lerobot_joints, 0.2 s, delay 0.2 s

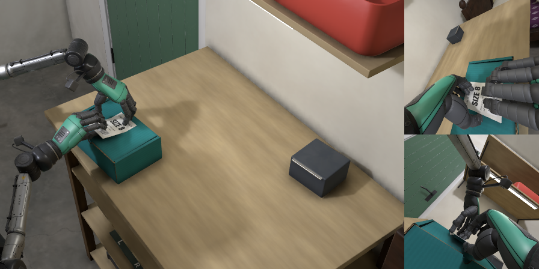R joints 5 15 -49 110 -85 -50 87, 483 -5 918, 88 1 -48, 48 1 88, 26, tips 16 25 124, 21 65 125, 5 65 125, -12 64 122, -27 66 109. L joints 54 17 -46 85 48 -79 -6, 546 8 903, -7 10 -99, -63 77 12, 57, tips 15 -11 125, 22 -83 125, 4 -82 125, -12 -83 122, -28 -85 109. Torso joints 275. Base. Camera -83 -1066 1978, 49 54 -68, 74 -67 0
{"right_j1.pos": 4.6, "right_j2.pos": 15.2, "right_j3.pos": -48.9, "right_j4.pos": 109.5, "right_j5.pos": -85.0, "right_j6.pos": -50.0, "right_j7.pos": 86.7, "right_grip.pos": 27, "right_thumb_x.pos": 15.7, "right_thumb_y.pos": 24.5, "right_thumb_z.pos": 124.2, "right_index_x.pos": 20.9, "right_index_y.pos": 65.1, "right_index_z.pos": 125.5, "right_middle_x.pos": 4.6, "right_middle_y.pos": 65.3, "right_middle_z.pos": 125.3, "right_ring_x.pos": -12.3, "right_ring_y.pos": 64.1, "right_ring_z.pos": 121.6, "right_little_x.pos": -27.4, "right_little_y.pos": 66.3, "right_little_z.pos": 109.1, "left_j1.pos": 54.2, "left_j2.pos": 16.9, "left_j3.pos": -46.4, "left_j4.pos": 84.9, "left_j5.pos": 48.4, "left_j6.pos": -79.0, "left_j7.pos": -6.2, "left_grip.pos": 59, "left_thumb_x.pos": 15.1, "left_thumb_y.pos": -11.0, "left_thumb_z.pos": 124.6, "left_index_x.pos": 21.7, "left_index_y.pos": -83.2, "left_index_z.pos": 124.7, "left_middle_x.pos": 4.1, "left_middle_y.pos": -82.0, "left_middle_z.pos": 124.8, "left_ring_x.pos": -12.4, "left_ring_y.pos": -82.8, "left_ring_z.pos": 121.5, "left_little_x.pos": -27.7, "left_little_y.pos": -84.9, "left_little_z.pos": 109.5, "t1.pos": 275.2, "forward.pos": 0.0, "left.pos": 0.0, "turn_left.pos": 0.0}

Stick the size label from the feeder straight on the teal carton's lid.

{"right_j1.pos": 4.5, "right_j2.pos": 15.2, "right_j3.pos": -48.8, "right_j4.pos": 109.8, "right_j5.pos": -84.7, "right_j6.pos": -49.9, "right_j7.pos": 86.5, "right_grip.pos": 28, "right_thumb_x.pos": 14.5, "right_thumb_y.pos": 24.4, "right_thumb_z.pos": 124.3, "right_index_x.pos": 20.9, "right_index_y.pos": 65.4, "right_index_z.pos": 125.5, "right_middle_x.pos": 3.6, "right_middle_y.pos": 65.4, "right_middle_z.pos": 125.3, "right_ring_x.pos": -12.3, "right_ring_y.pos": 65.3, "right_ring_z.pos": 121.7, "right_little_x.pos": -27.6, "right_little_y.pos": 67.3, "right_little_z.pos": 109.1, "left_j1.pos": 54.3, "left_j2.pos": 16.7, "left_j3.pos": -46.7, "left_j4.pos": 84.2, "left_j5.pos": 48.3, "left_j6.pos": -79.1, "left_j7.pos": -6.4, "left_grip.pos": 61, "left_thumb_x.pos": 15.3, "left_thumb_y.pos": -11.3, "left_thumb_z.pos": 124.6, "left_index_x.pos": 20.7, "left_index_y.pos": -85.1, "left_index_z.pos": 125.8, "left_middle_x.pos": 4.1, "left_middle_y.pos": -84.0, "left_middle_z.pos": 125.8, "left_ring_x.pos": -12.4, "left_ring_y.pos": -83.0, "left_ring_z.pos": 121.5, "left_little_x.pos": -27.7, "left_little_y.pos": -85.1, "left_little_z.pos": 109.4, "t1.pos": 275.1, "forward.pos": 0.1, "left.pos": -0.2, "turn_left.pos": 0.0}
